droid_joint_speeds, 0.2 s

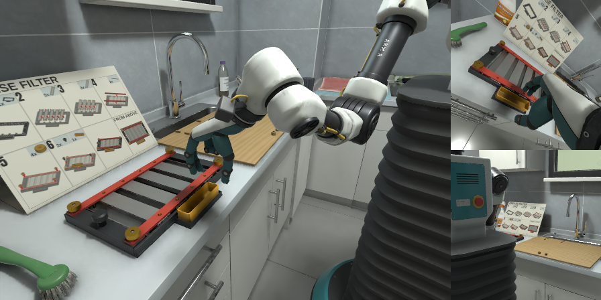R joints 28 6 87 -34 -101 68, 502 -384 103, 1 -5 -100, 17 -98 5, 55, tips 15 12 125, 24 83 126, 6 80 126, -10 40 66, -22 39 60. Torso joints 356. Base. Camera 807 -61 359, -67 -61 -43, -67 74 -2

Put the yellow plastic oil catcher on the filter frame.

[0.17, -0.28, 0.35, -0.26, -0.47, -0.31, 0.00, 0.005, -0.035, -0.004, 0.000, 0.046, -0.004, 0.000, 0.057, 0.000, 0.000, 0.000, 0.000, 0.000, 0.000, 0.000, 0.000, 0.000, 0.000, 0.00]
